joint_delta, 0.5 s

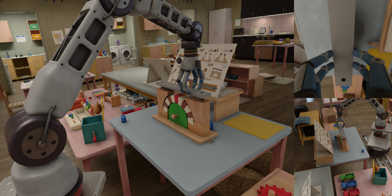R joints 49 35 78 2 67 7, 726 -477 219, 2 2 -100, 54 -84 0, 46, tips 18 -31 146, 18 31 146, -18 31 146, -18 -31 146. Torso joints 332. Base. Camera -126 -319 472, 95 5 -31, 2 -100 -9

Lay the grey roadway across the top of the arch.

R501511519503469497485t500528490i500460484m500460484r500540484 B500500500
